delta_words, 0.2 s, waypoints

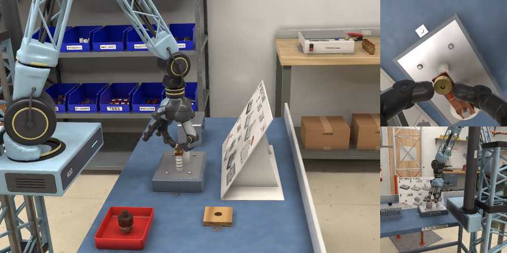R -64 596 1363, 0 100 -1, -72 0 69, 23, tips 0 -24 158, 30 125 157, 0 22 160, -30 124 157. Camera 1520, -1 36 93, 100 4 0

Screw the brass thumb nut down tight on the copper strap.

R right 0 ccw 23t500500501i500500500m500500500r500500500
